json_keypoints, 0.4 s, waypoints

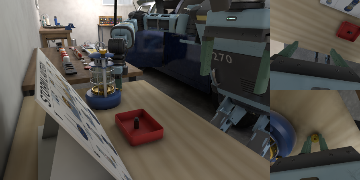R 458 -339 15, -1 0 -100, -58 -81 1, 25. L 476 242 238, 0 0 -100, 0 -100 0, 110. Base. Camera 808 465 349, -45 -82 -36, -88 48 0
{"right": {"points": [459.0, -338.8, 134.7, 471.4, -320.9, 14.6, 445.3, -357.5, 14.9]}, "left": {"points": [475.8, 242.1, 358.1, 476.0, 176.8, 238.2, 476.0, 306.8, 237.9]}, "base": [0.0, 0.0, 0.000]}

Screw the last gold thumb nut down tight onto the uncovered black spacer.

{"right": {"points": [459.3, -338.3, 168.4, 463.7, -330.2, 48.3, 453.7, -347.5, 48.5]}, "left": {"points": [475.8, 241.8, 358.2, 476.0, 176.6, 238.3, 476.0, 306.6, 238.1]}}
